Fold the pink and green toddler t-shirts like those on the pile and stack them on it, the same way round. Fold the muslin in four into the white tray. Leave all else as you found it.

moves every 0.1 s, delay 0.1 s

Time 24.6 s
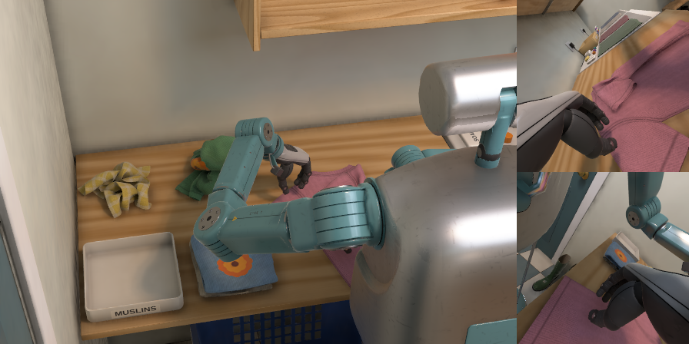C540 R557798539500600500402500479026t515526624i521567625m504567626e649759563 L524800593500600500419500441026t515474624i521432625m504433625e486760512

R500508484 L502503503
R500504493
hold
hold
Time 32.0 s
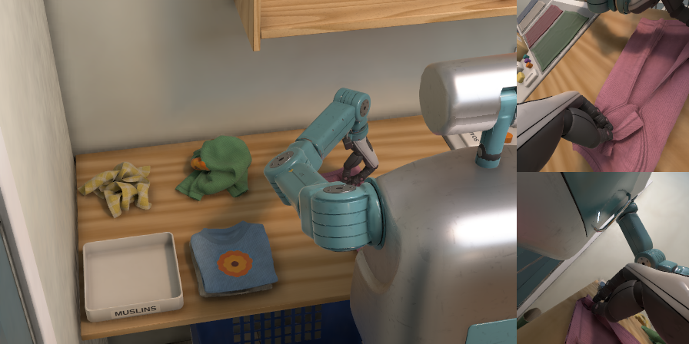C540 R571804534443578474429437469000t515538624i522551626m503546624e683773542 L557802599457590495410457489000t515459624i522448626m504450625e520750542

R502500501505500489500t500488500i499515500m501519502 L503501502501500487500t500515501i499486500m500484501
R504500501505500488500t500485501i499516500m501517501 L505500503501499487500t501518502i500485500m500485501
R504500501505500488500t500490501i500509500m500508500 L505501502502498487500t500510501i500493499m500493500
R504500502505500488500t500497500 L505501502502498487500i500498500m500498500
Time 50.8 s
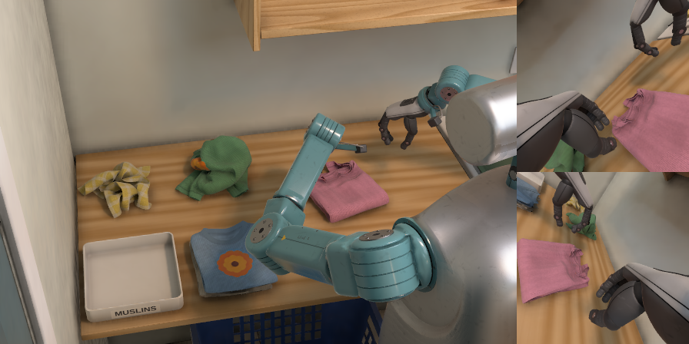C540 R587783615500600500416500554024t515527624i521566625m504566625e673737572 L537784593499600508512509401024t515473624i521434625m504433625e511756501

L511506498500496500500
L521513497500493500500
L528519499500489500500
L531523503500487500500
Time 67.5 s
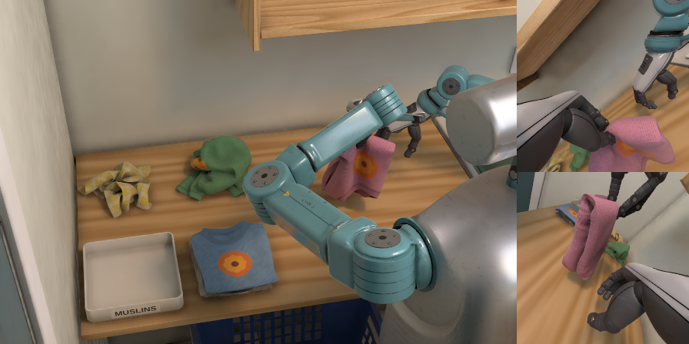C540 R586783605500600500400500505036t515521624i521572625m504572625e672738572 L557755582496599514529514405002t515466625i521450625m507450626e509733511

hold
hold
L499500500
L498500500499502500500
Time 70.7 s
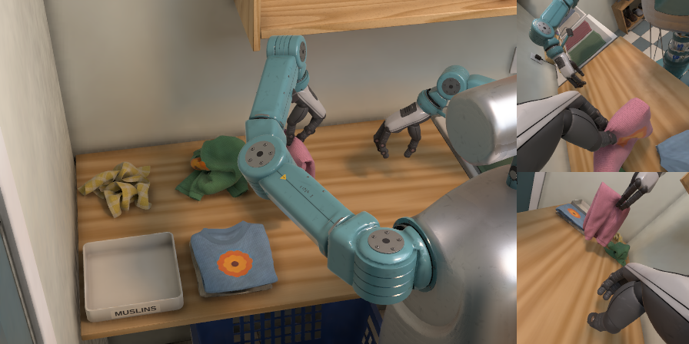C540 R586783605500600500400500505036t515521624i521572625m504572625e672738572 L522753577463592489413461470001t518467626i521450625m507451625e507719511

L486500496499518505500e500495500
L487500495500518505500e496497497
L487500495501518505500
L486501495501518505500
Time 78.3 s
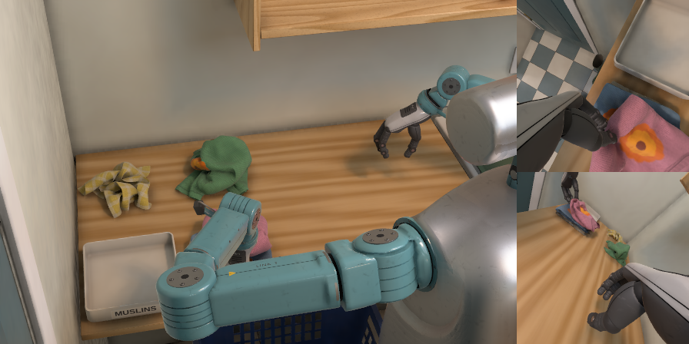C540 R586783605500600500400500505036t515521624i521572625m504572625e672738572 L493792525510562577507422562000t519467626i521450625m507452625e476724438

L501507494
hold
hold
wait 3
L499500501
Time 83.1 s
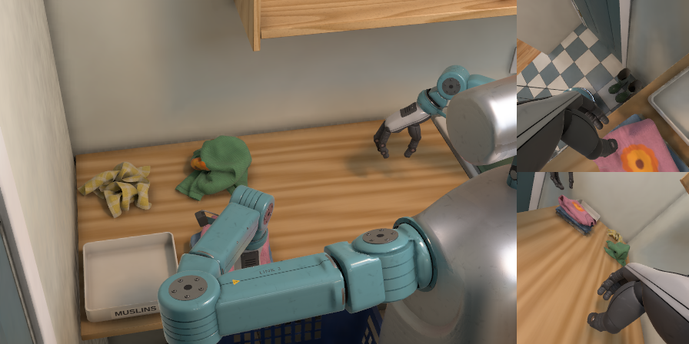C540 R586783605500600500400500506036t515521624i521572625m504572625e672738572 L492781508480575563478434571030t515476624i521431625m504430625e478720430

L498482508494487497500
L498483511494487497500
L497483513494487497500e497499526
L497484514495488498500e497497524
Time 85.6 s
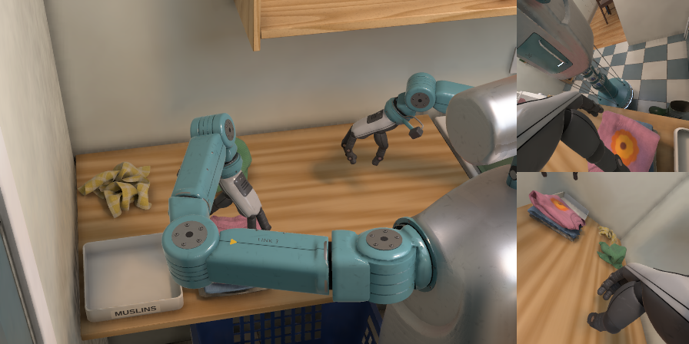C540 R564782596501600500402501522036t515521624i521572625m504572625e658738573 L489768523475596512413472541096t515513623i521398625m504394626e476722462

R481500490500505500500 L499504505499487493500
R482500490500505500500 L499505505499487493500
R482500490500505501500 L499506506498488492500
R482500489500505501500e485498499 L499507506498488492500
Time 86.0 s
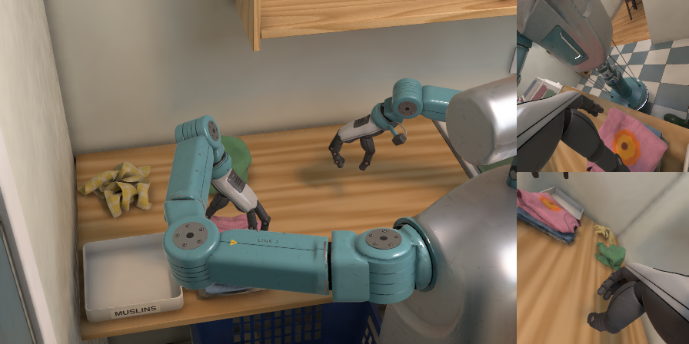C540 R556782592501600500404501529036t515521624i521572625m504572625e651738572 L489770526484599506404483524096t515513623i521398625m504394626e476724463

R482501488500505500500 L499508505499487493500
R482500488500504500500 L499508504499488493500
R484500489500504500500 L499508503499489493500
R487500491500504500500 L499508503498490494500
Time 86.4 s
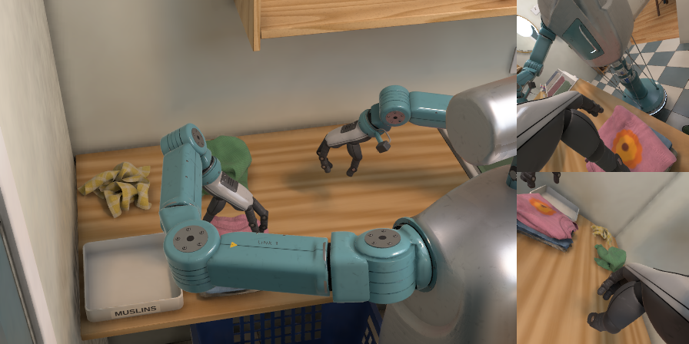C540 R549782587500600500407500536036t515521624i521572625m504572625e644738571 L489773527495600502400495506096t515513623i521398625m504394626e477726463

R491500493500503500500 L499505502499493496500
R494500495 L501503501500496498500
L500501500500498499500
hold
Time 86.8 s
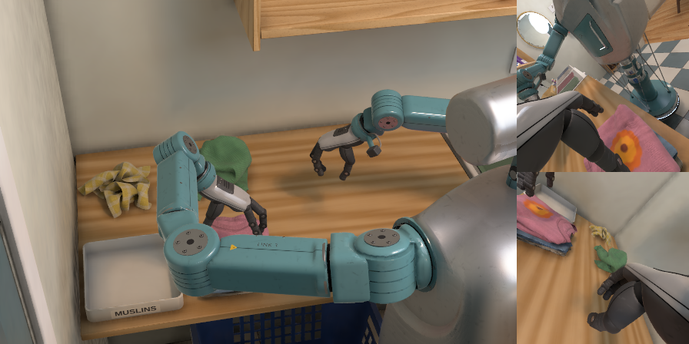C540 R545782584500600500408500539036t515521624i521572625m504572625e640738570 L489775528500600500400500497096t515513623i521398625m504394626e477727462

L500500500
hold
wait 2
L499504499
L499508497
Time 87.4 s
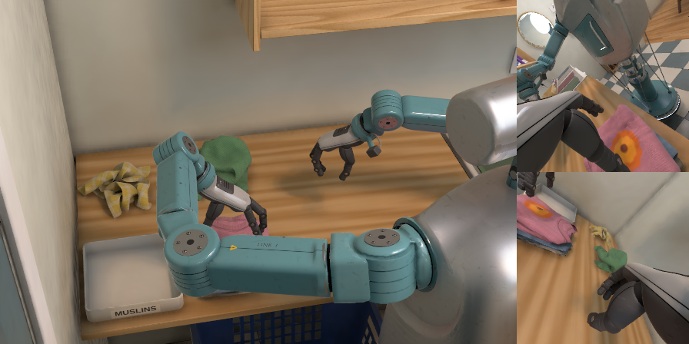C540 R545782584500600500408500539036t515521624i521572625m504572625e640738570 L489775528500600500400500497096t515513623i521398625m504394626e477728462

L499513496
L498516496e500501497
L498517496500501500500
L498517497
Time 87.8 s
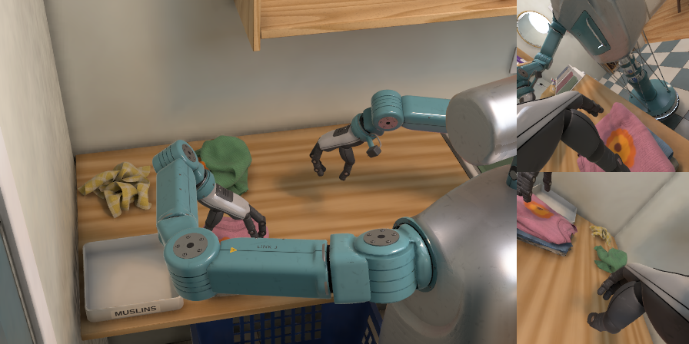C540 R545782584500600500408500539036t515521624i521572625m504572625e640738570 L489780527500600500400500497096t515513623i521398625m504394626e477729461

L499518498
L500518499
L500517499
L500517500
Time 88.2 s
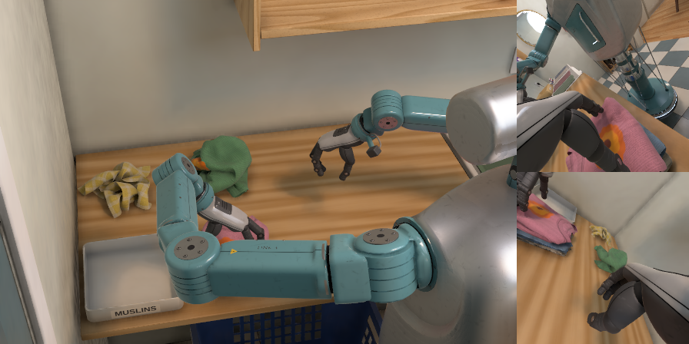C540 R545782584500600500408500539036t515521624i521572625m504572625e640738570 L488788526500600500400500498096t515513623i521398625m504394626e477731461

L500514500
L500511500
L500506501500498501500
R500500500500501500500 L500502502500496501500
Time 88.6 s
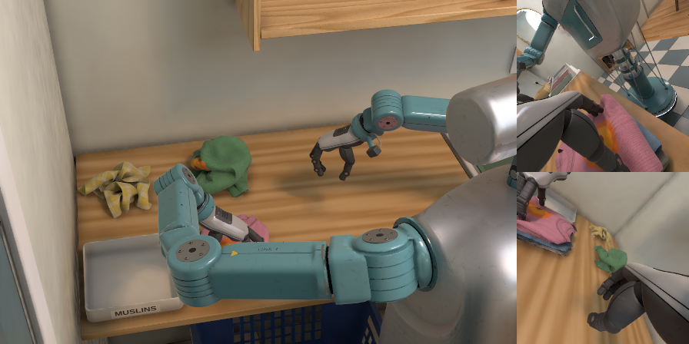C540 R545782584500600500408500539036t515521624i521572625m504572625e640738570 L488794526500600500400500498096t515513623i521398625m504394626e478733462

L499500503500493500500m500499500
L499500503500492500500
L500500504500492500500
L500500503500492500500t501500500
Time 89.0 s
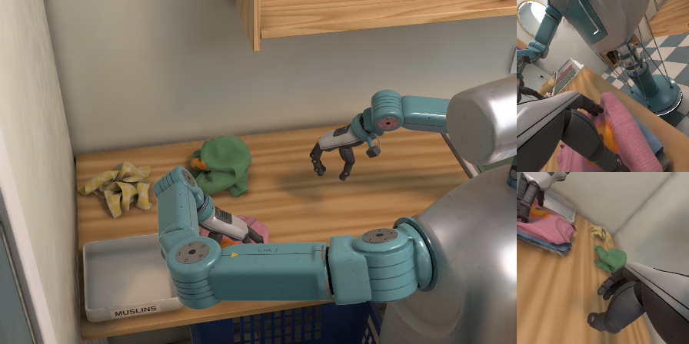C540 R545782584500600500408500540036t515521624i521572625m504572625e640738570 L488794527500600500401500489096t515512623i521398625m504393625e478733461

L500500503500492500500
L499501502500494500500
L499501502500496500500
L500500501m500500499
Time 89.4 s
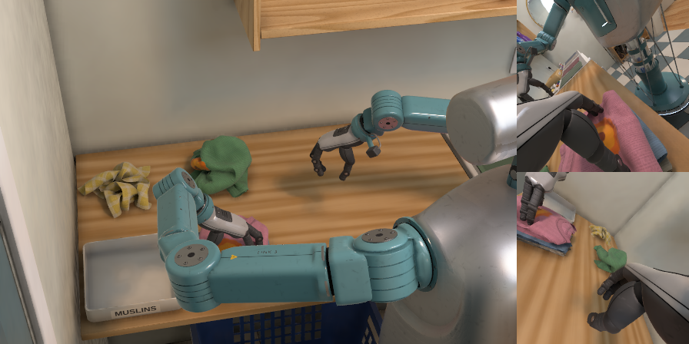C540 R545782584500600500408500540036t515521624i521572625m504572625e640738570 L488794528500600500402500479096t515512623i521398625m504393625e478733459

Li500495498
Li500494498
hold
Lt500499500i501495498
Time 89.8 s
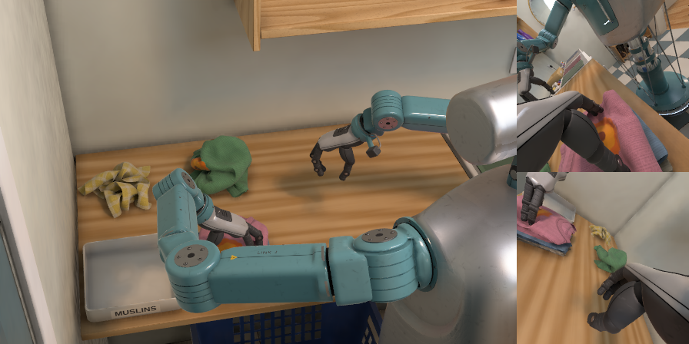C540 R545782584500600500408500540036t515521624i521572625m504572625e640738570 L488794528500600500403500477096t515512623i521397625m504393625e478733459

Li500499500m500500501
Li500501500
Lm500501501
hold
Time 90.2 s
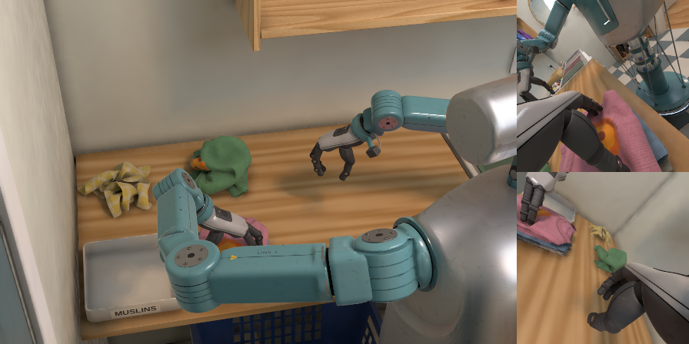C540 R545782584500600500408500540036t515521624i521572625m504572625e640738570 L488794528500600500403500477096t515512623i521394624m504393625e478733459

hold
Lt500501500
Lt500501499
hold
Lt501499499
Lt500500501
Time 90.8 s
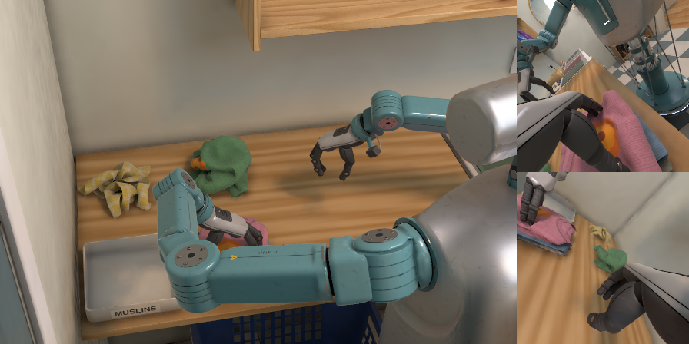C540 R545782584500600500408500540036t515521624i521572625m504572625e640738570 L488794528500600500403500477096t515512622i521394624m504394626e478733459

hold
hold
Lm500500499
hold
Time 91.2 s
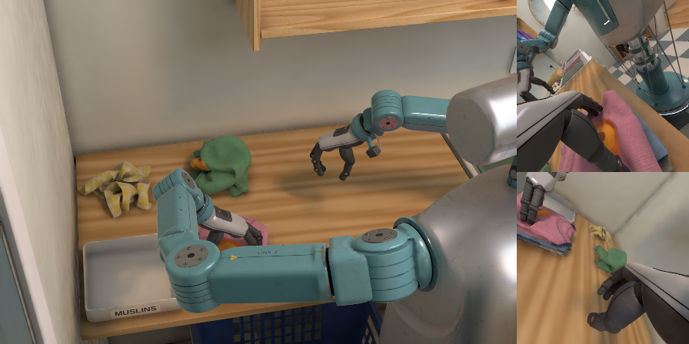C540 R545782584500600500408500540036t515521624i521572625m504572625e640738570 L488794528500600500403500477096t515512623i521394624m504394626e478733459

hold
Lm499500500
Lt501500500
hold
hold
Lm500500501
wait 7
Lt500500499
hold
hold
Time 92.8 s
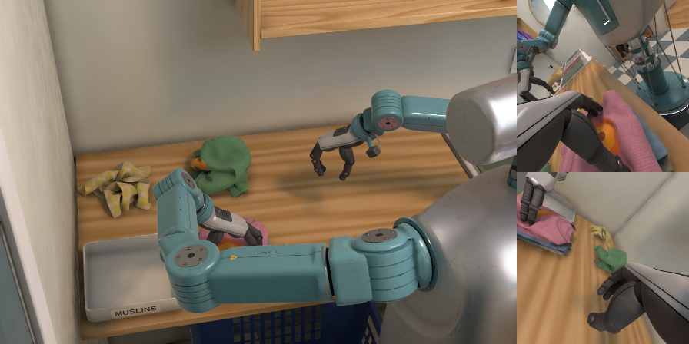C540 R545782584500600500408500540036t515521624i521572625m504572625e640738570 L488794528500600500403500477096t515512623i521394624m504394626e478733459

hold
Lt500500501
Lm500500499
hold
hold
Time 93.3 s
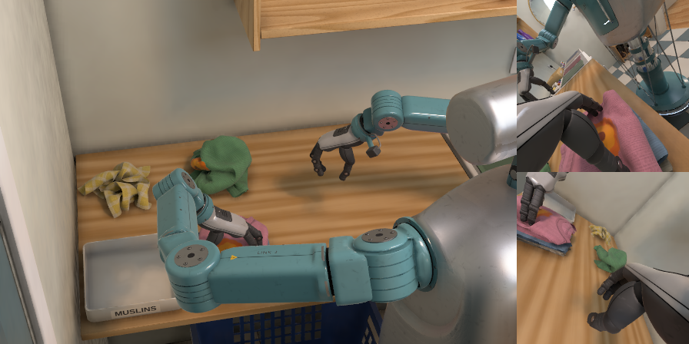C540 R545782584500600500408500540036t515521624i521572625m504572625e640738570 L488794528500600500403500477096t515512623i521394624m504394625e478733459

hold
Li500502501m500502500
R499499500 L500495500t500495502i500511502m500508501
R499499501500501500500 L500488500500499500500t500489501i500517501m500513500
R499499501501503501500 L500477502500496500500t500488501m500513500
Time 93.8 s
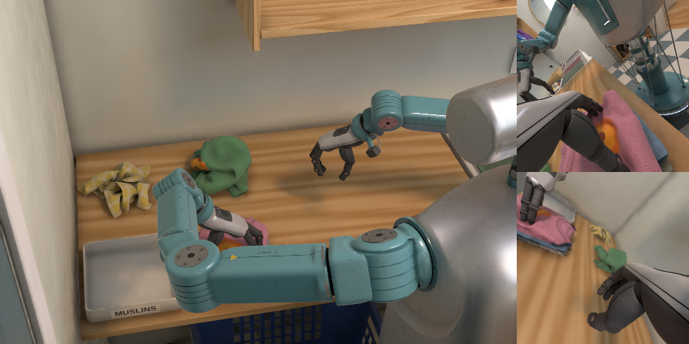C540 R545782584500600500408500540036t515521624i521572625m504572625e640738570 L488793528500600500403500477096t515511623i521398625m504396625e477733459

R499499501501504501500 L501470503500494500500t500489500i500510500m500512500
R499499501501504501500 L502472506500491499500i500511500m500513500e497488495
R499499501501505501500 L502479510501488499500t500495498i500513500m500512500
R499499502501505501500 L504483515501486498500t500491500i500510500m500512500
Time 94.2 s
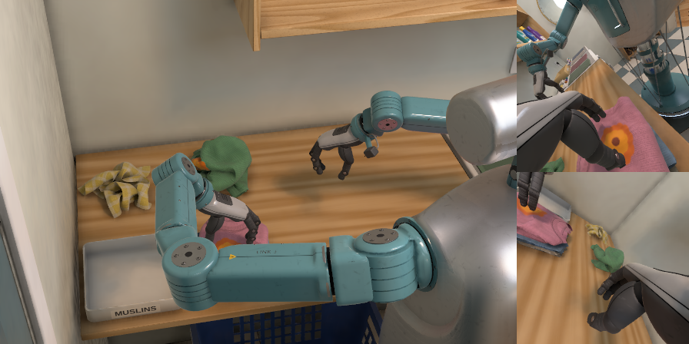C540 R545781585499600501410499544036t515521624i521572625m504572625e640738570 L488783530500600500405500469067t515497625i521416625m504414625e476729457

R498498501500505501500 L505485519501485498500t500488500i500505500m500505500
R498498501500505501500 L507487523501485499500t500488500m500504500
R499499502501505501500 L508489527501485499500t501490499i500508498m500504499
R499499502501505501500 L509491529501485498500t500501500i500501500m500502500
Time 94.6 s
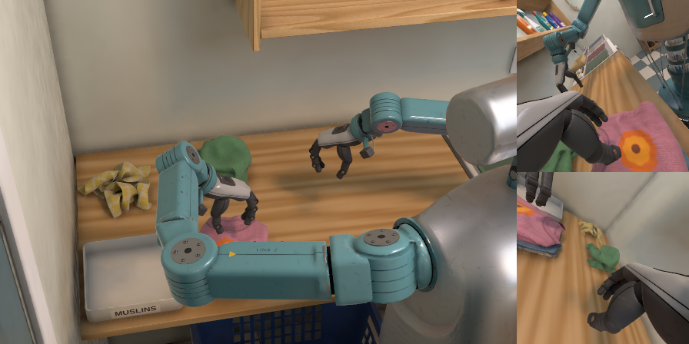C540 R544780585498600502414497551036t515521624i521572625m504572625e639738570 L491776537502600501414502449045t515485624i521425625m504424625e476727458

R498499501501505501500 L510494530501485498500t500501500m500499500
R498499501501505502500 L510496530501484499500t500499500i500496501m500499501
R499499501501505501500 L510498529501484499500
R499499502501505501500 L511499529502485499500t500498500
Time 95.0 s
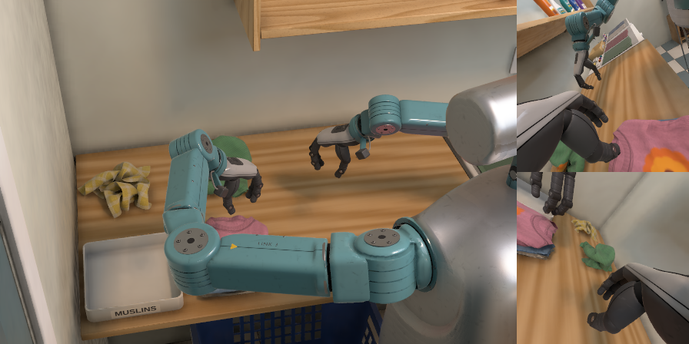C540 R543780586496600503418495557036t515521624i521572625m504572625e638739569 L495773550504600503428505431042t515483624i521427625m504425625e477728464

R498498502501504501500 L512501530502485499500e504498516
R498499501500505501500 L514502532502485500500e505497518
R499499501500505501500 L515502532501485500500
R499499501501505501500 L515504531501486499500
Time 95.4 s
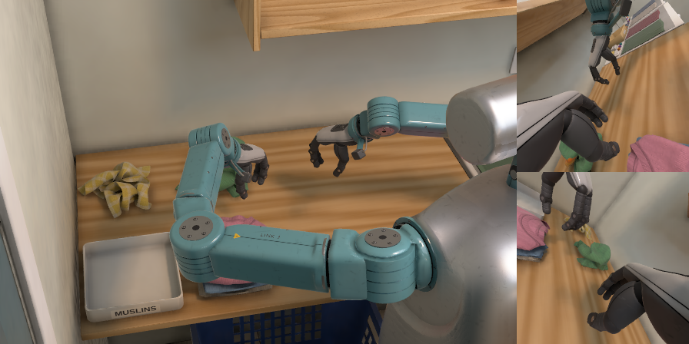C540 R542779587495600505422493563036t515521624i521572625m504572625e637739569 L500773563504600506445507417040t515481624i521426625m504425625e479727471

R499498502501504501500 L513504529502487499500
R499499501501503501500 L510504521502490500500
L507503513501494500500
L503502506
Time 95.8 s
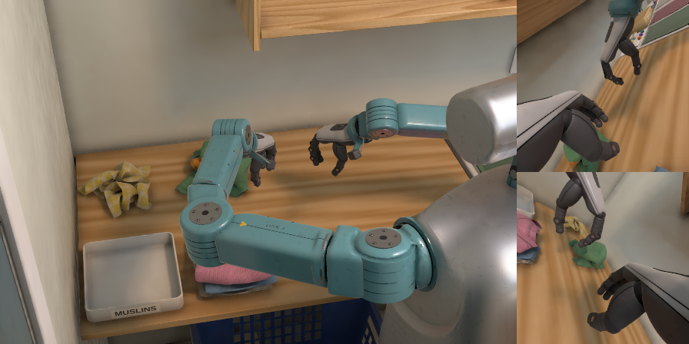C540 R542779587494600506427491567036t515521624i521572625m504572625e637739569 L505775575503600508462509408040t515481624i521426625m504425625e482728479

L500500502500499500500
L500500500
hold
hold
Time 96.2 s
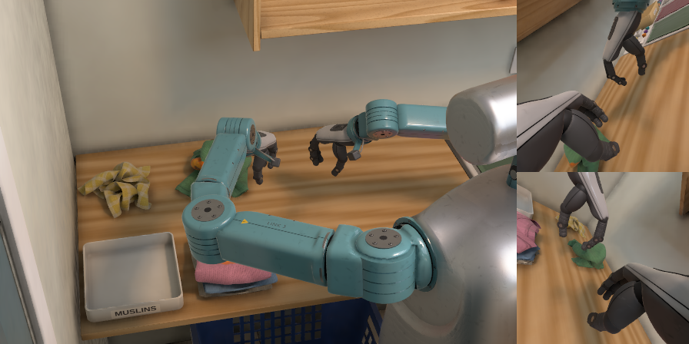C540 R542779587494600506427491568036t515521624i521572625m504572625e636739569 L506775577503600508464509407040t515481624i521426625m504425625e483728481

L500500500
B503503501
B511511503
B521523506
B530533509
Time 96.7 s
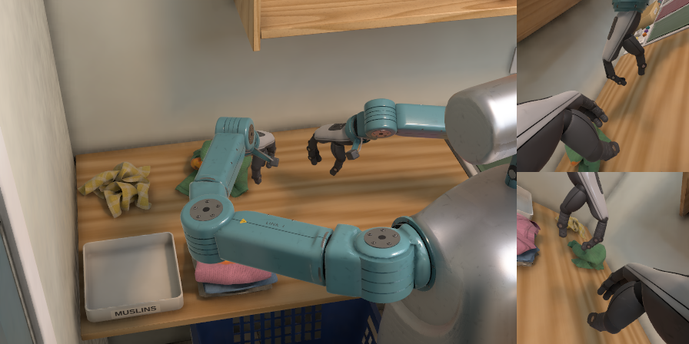C540 R540778588493600507427491567036t515521624i521572625m504572625e634739570 L504775577503600508464509407040t515481624i521426625m504425625e480728481

B535538511
B536538511
B532533510
B524525507
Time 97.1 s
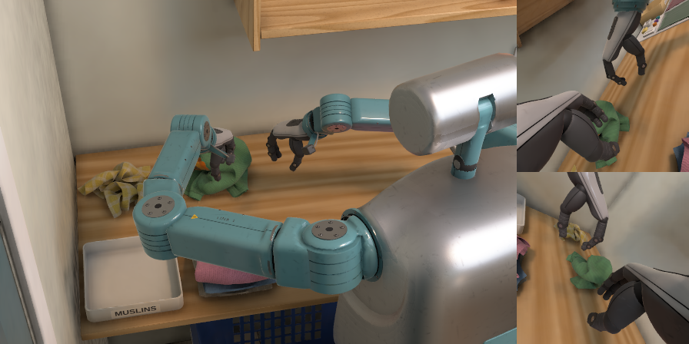C540 R515779592493600506424491565036t515521624i521572625m504572625e610739577 L479775580503600508467509406040t515481624i521426625m504425625e459728484

B514515504
hold
hold
hold
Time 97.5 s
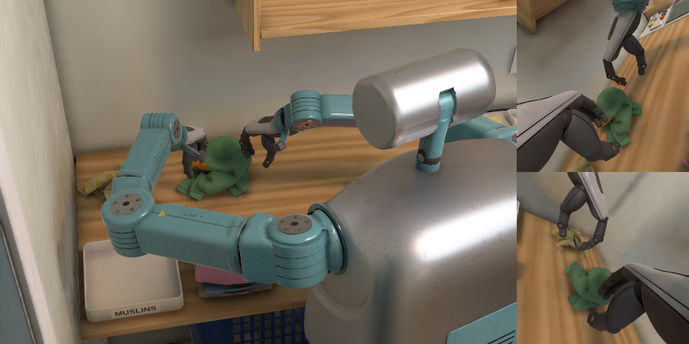C540 R502779594494600506424491564036t515521624i521572625m504572625e598739580 L467776582503600508469509405040t515481624i521426625m504425625e449728485

hold
hold
hold
hold
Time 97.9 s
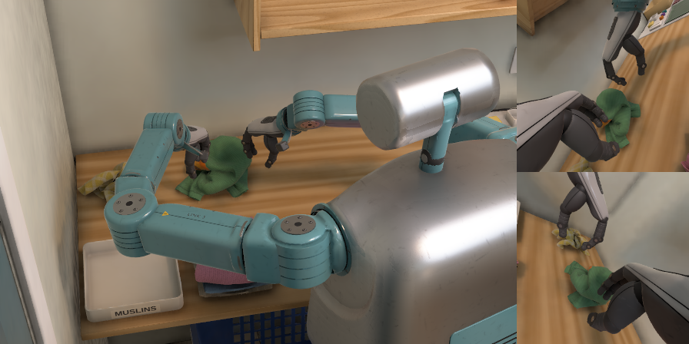C540 R503779594493600506424491564036t515521624i521572625m504572625e599739580 L468775582503600508469509405040t515481624i521426625m504425625e449728485

hold
R499500500
hold
R500500500t500502500i500498500m500499500 Lt500498500i500502500m500503500
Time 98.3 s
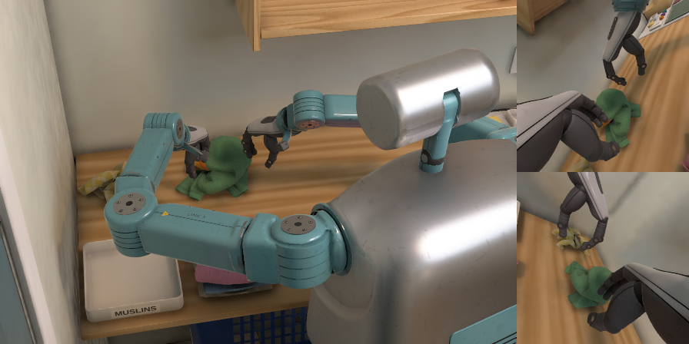C540 R503779594493600506424491564036t515521624i521572625m504572625e599739580 L468775582503600508469509405040t515481624i521426625m504425625e449728485

R499500501500501500500t501504500 L498502502t500496500i500505500m500505500
R497501501500503500500t500501500i500499500 L495504505t500496500m500505500
R494502502499507500500t500504500i500497500m500499500 L492508510t500497500m500501500
R491504504499509499500t501510498i500493498m500497499 L489512514500499500500t500488498i500507499m500504499
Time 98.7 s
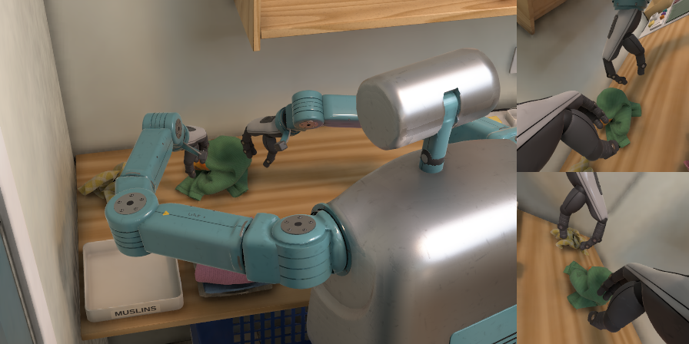C540 R503779594493600506425491565032t515524624i521570625m504572625e598739579 L467776583503600508469509405033t516478624i521430625m504430625e450728485

R490506505500511499500t500499500i500501500m500499500 L488515515t499501500i500501500m500501500
R490509505500511499500i500503501 L488515515t499502500i500499500
R490512504499511500500 L489516515t500504501
R491513504499511500500 L491517515500499501500m500499500
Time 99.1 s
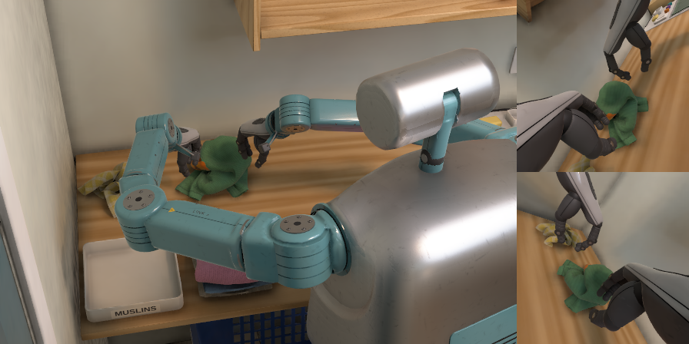C540 R499782596496600506435493576029t515526624i521569625m504570625e590740576 L462782589503600508469509405028t515475624i521432625m504431625e453732492

R492515505500511500500 L493519513i500499500
R492516504500511499500e482498489 L495519512
R492517504499511499500e481494489 L497519513500499500500
R493518505499511500500e481493488 L498520513500498500500
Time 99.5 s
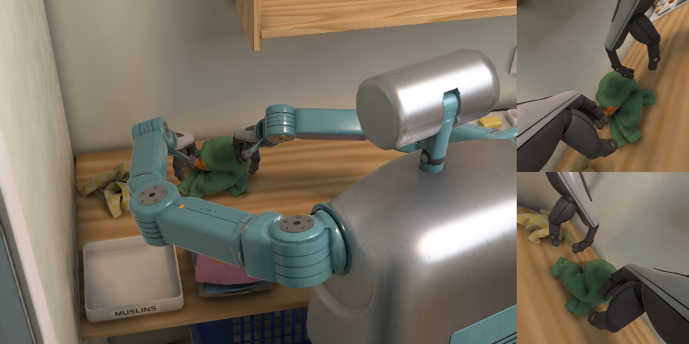C540 R495788598497600505449494586032t515524624i521570626m504570625e583740571 L459790594503600508470508405030t515476624i521431625m504431625e459735499

R494522505499512500500e480496484 L499522512
R494525505499511500500 L499523510499499501500
R495527504499509500500 L499523507
R498528503500506500500 L500522504499499501500
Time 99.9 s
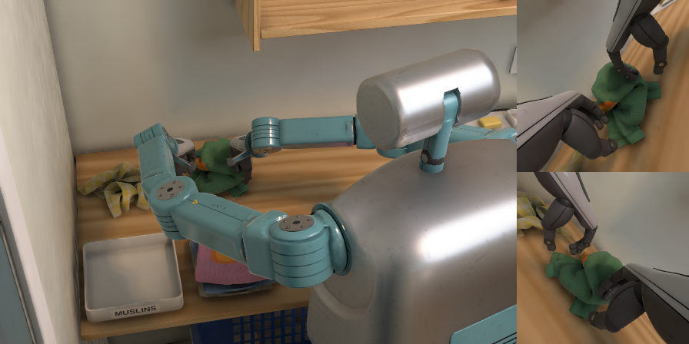C540 R492797600498600504464496593032t515524624i521570626m504570625e574739564 L458799600503600507472507404030t515476624i521431625m504431625e467739507

R499521501500503500500 L500517501499499501500
R500514500 L500511500499500501500
R500507500 L500506500
Rm500500501
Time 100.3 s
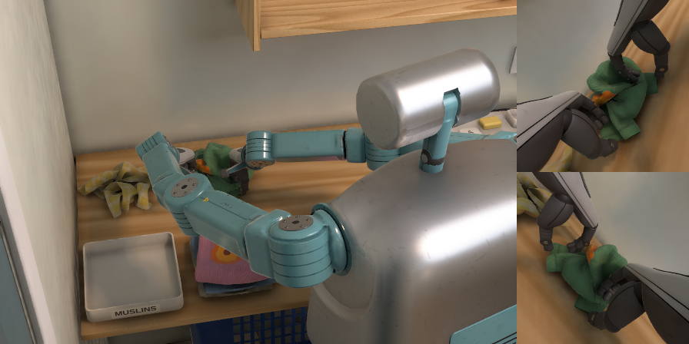C540 R492806601499600503469496595032t515524624i521570626m504570625e569742557 L458806600502600505472506404030t515476624i521431625m504431625e473741511

hold
hold
Ri501501500
Lt500496500i500503500m500504500
R501501499500499499500m499501501 L500502501t500495500i500505500m500505500
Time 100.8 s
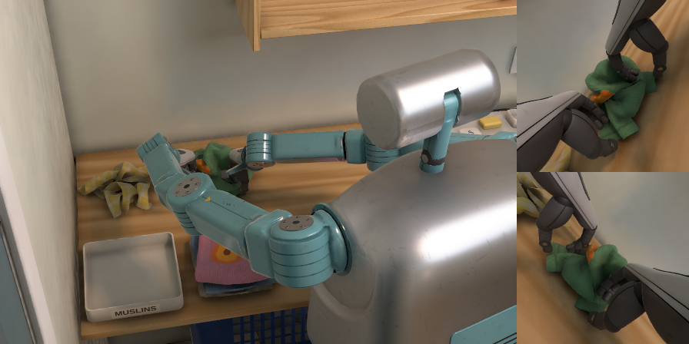C540 R492806601498600504469496595031t515523624i521570625m504570625e569742557 L458807600501600505472505404030t515475624i521431625m504431625e473741512

R501496498500497500500m499502500 L500503501t500495500m500505500
R502489497500494500500 L500502501t500495500i500505500m500505500
R503484496501492500500m500501500 L500502501i500505500m500505500
R503487495502491501500m501500500 L500503502t500495500i500505500m500505500
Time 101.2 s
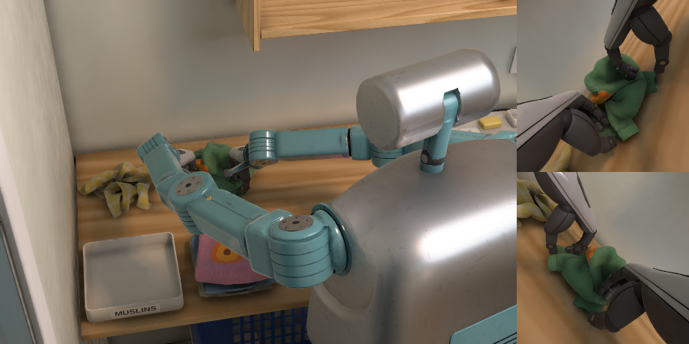C540 R492803600498600505464495593033t515523624i522571625m503571625e572742560 L458807601501600505472505404019t515471625i521437625m504437625e474741513

R503493495501491501500 Lt500495500i500505500m500505500
R503498496500490500500i499500500m500499500 L501502501t499494500i500505500m500505500
R502500496500490500500e511497511 L500503501t500493500i500506500m500505500
R502500496500490500500e510497510 L500503501t500493500i500506500m500506500
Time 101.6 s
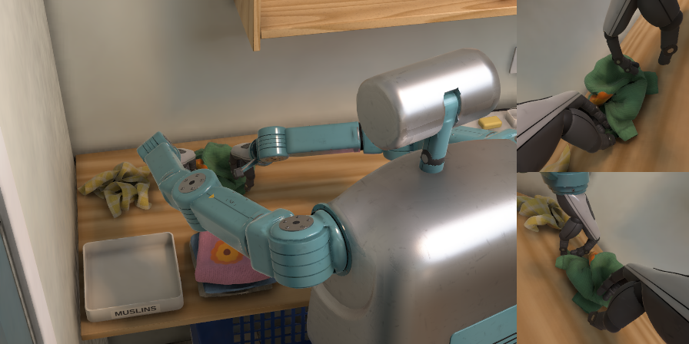C540 R493800598496600506451493587033t515523624i521571625m504571625e579742567 L458807601501600505472505404008t515466625i521443626m504444626e476741514

R502499496499490500500 L500503502t500492499i500506500m500506500
R502500497499490500500 L500503502t500491499i500507499m500506499
R501500498500490500500 Lt500491499i500507498m500506499
R500501499500491500500 L500503500t501487496i499508497m500504498
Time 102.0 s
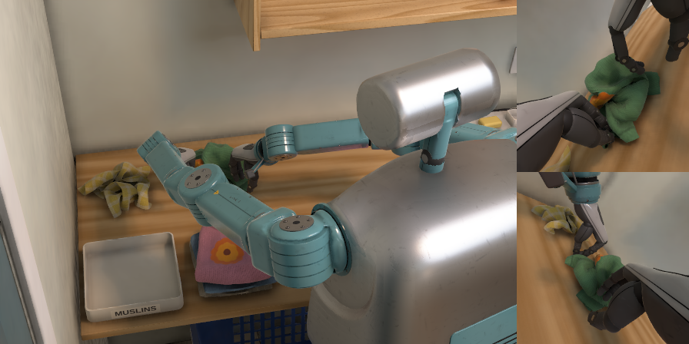C540 R494800596496600506439493579032t515523624i521571625m504570625e584742571 L458807602501600505472505404000t515463626i521448626m504449626e479740516

R499501500499491500500 Lt503474489i498516493m501508495
R499502502499490499500 Lt504463482i497523489m501512493
R498504504500490499500 Lt505461481i498525488
R497506504500490499500 Lm500512493
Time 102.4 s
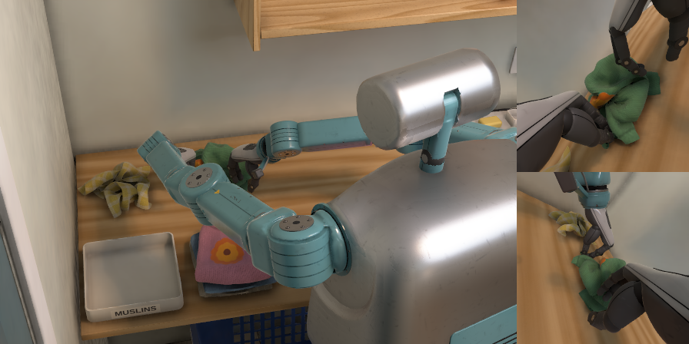C540 R494800596496600505428494569032t515523624i521571625m504570625e586742572 L458807602501600505472506404000t515462626i521450626m506450626e479740517

R497509503499491500500
R498511502499493500500 L500503499
R499512501500495500500
R499511500500497500500
